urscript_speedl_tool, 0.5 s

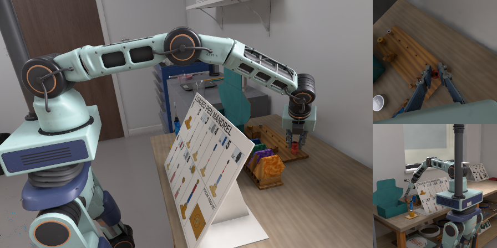R 356 450 805, 19 86 47, 92 1 -38, 20. Base. Camera 501, -4 39 92, 100 9 0

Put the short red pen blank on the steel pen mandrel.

speedl(in_tool([0.024, -0.007, -0.042, -0.02, 0.02, 0.01]), a=5)
rq_move(255)
set_base([0.000, 0.000, 0.000])
